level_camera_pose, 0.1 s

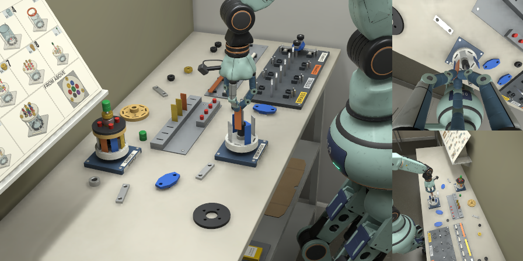R 78 806 1428, 0 100 0, 36 0 93, 0, tips 0 -10 146, 6 4 145, -6 4 145. Base. Camera 977, -2 52 85, 100 4 0
R520701607500600500536500593000t500500500i500500500m500500500 B500500500

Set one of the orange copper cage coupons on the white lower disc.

R520709607500600500536500593000t500514492i492488493m508490494
